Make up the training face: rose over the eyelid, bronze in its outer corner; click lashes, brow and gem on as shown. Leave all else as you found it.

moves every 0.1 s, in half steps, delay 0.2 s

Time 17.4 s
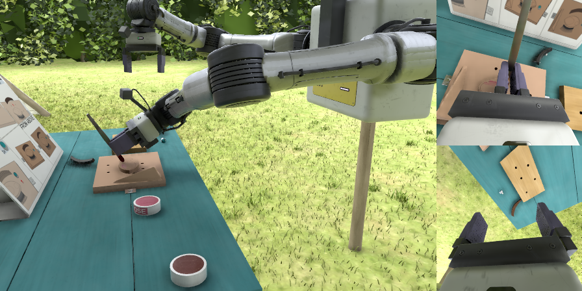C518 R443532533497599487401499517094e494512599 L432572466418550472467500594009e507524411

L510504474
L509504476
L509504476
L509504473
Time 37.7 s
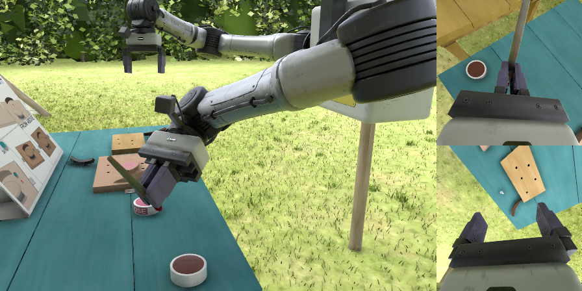C518 R443532532497599486401499517094e494513598 L471564373459555428413500549009e546511355

L521502454500488500500
L509500478
L503502494499498499500
L500500500499498499500
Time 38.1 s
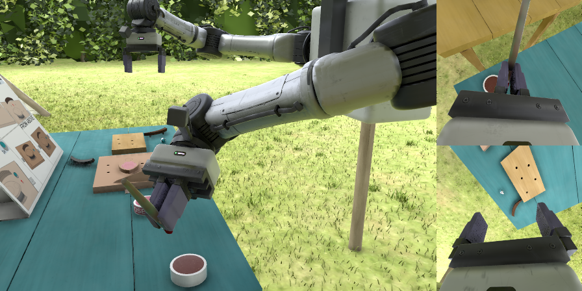C518 R443532532497599486401499517094e494512598 L477565359467555423408500539009e554512350

hold
L500502500
L507508498
L513514495
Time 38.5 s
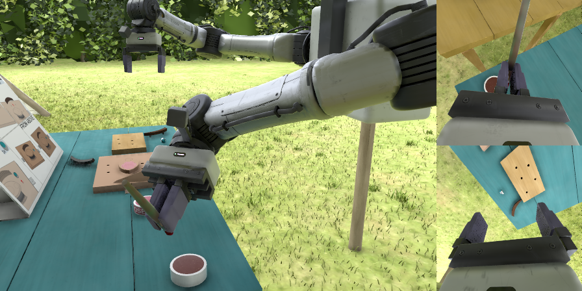C518 R443532533497599486401499517094e494512598 L477566359468555423408500538009e554512350

L522526491
L529534486
L526536489
L514530494
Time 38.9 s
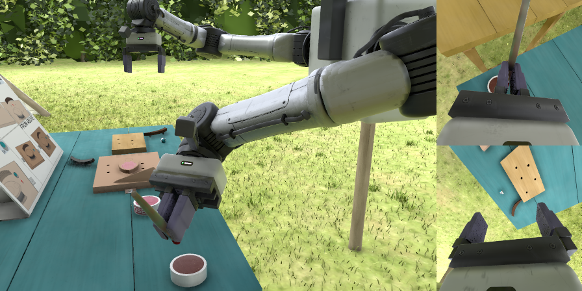C518 R443532532497599486401499517094e494512598 L480570357468555423408500538009e556514349

L504522498
L500514500
L500508500
L500504500
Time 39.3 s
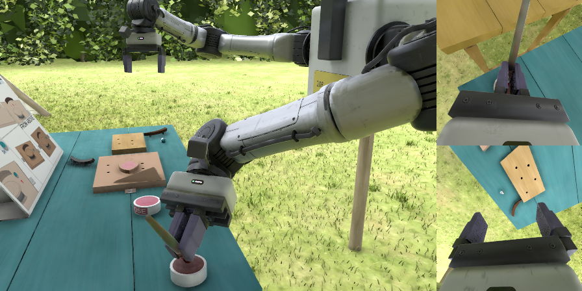C518 R443532533497599486401499517094e494512598 L483575356468555423408500538009e558517348

L500494500
L500482503e504488498
L497460509500502500500e504478498
L491448519500504500500e500474500
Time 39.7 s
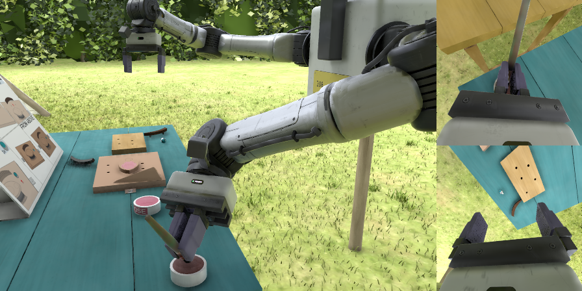C518 R443532533497599486401499517094e494512598 L483575356468555423408500538009e558517348

L479456543501510501500e483480509
L467472571500514503500e458484521
L461486592499518501500
L457490599499522501500
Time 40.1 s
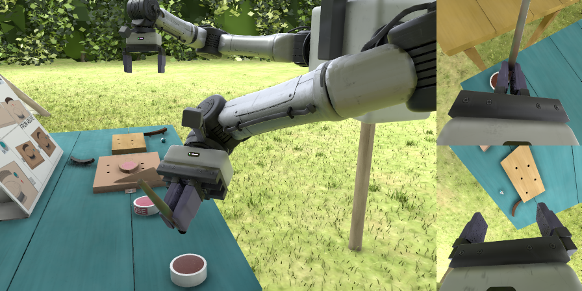C518 R443532532497599486401499516094e494512598 L480566363464555425410499543009e557512348

L456494601499522501500
L456492601500522503500e437494545
L456496601500522503500e435494552
L456496601500522503500e440498550
